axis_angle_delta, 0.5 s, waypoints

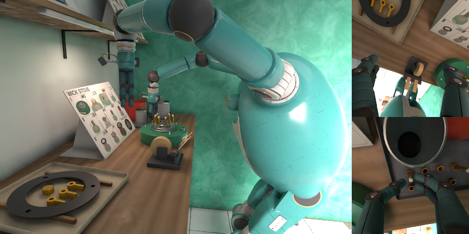R 624 -260 63, 4 -8 -100, 11 -99 8, 17, tips 0 -18 145, 12 16 147, -12 16 146. L 501 287 263, 1 0 -100, 50 -87 1, 126, tips 0 75 145, 12 -74 147, -12 -74 147. Base. Camera 148 945 386, 26 -94 -24, -96 -27 4

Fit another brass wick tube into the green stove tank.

right position: 0.0 0.0 -1.2; rotation: 0.53 -0.65 0.54 0.1; gripper: 1.2; thumb: 0.0 0.4 0.0; index: 0.0 -0.5 0.0; middle: 0.0 -0.4 0.0
left position: 0.0 0.0 0.0
base: 0.0 0.0 0.0
